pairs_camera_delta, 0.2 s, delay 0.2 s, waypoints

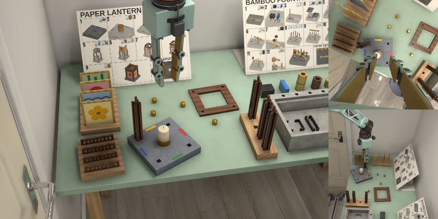R 10 -102 1249, -1 75 66, 88 -31 36, 39. Base. Camera 1019, -1 -75 -66

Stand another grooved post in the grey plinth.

position x=+100 y=-28 z=+15 rotation rx=-0.2 ry=+6.5 rz=+4.6 grip=+1 | base forward=+0 left=+0 turn_left=+0.0
